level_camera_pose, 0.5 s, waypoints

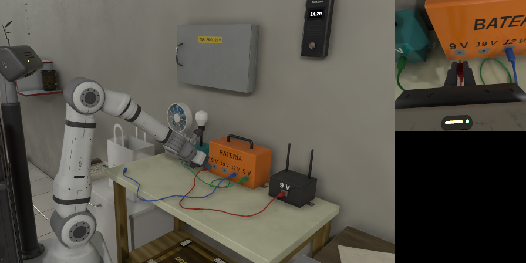R 49 501 1261, 56 62 55, 70 -1 -71, 11. Camera 551, 1 27 96, 100 -2 0
R512625565556562555570499429011

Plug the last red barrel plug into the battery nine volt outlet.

R515626568556562555570499429000
